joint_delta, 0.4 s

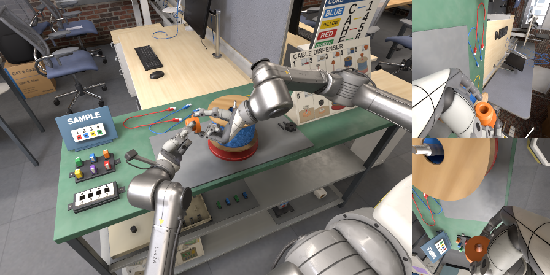R joints 85 14 -53 96 -125 69 45, 541 285 1079, 58 81 -3, -9 2 -100, 31, tips 13 18 134, 16 83 135, 7 49 68, -11 47 60. L joints -4 52 17 137 83 -40 135, 544 315 1077, 41 -81 42, -70 2 72, 34, tips 13 -16 134, 17 -86 136, 7 -47 80, -11 -44 71. Torso joints 639. Base. Camera 31 444 1526, 68 -24 -69, -36 -93 -3

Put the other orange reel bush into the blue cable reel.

R495561497545530496432484t500514498i501485498m500499501r500500500 L447523563482578484433501t500500500i500500500m500500500r500500500 B500500500
